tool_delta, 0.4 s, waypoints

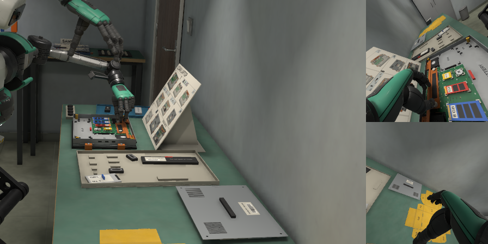R -201 214 1303, 0 100 0, 100 0 -7, 96, tips 15 -12 123, 21 106 124, 4 106 125, -13 107 122, -28 104 102. L -208 596 2081, 8 99 -14, -50 16 85, 30, tips 15 -25 125, 24 -69 125, 6 -70 125, -10 -40 67, -21 -39 60. Base. Camera 658, 2 27 96, 100 -8 0

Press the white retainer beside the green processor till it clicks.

R500500501500500500500 L497500509500499500501t499501500i500500500m500501499r500500500l500499499 B500500500
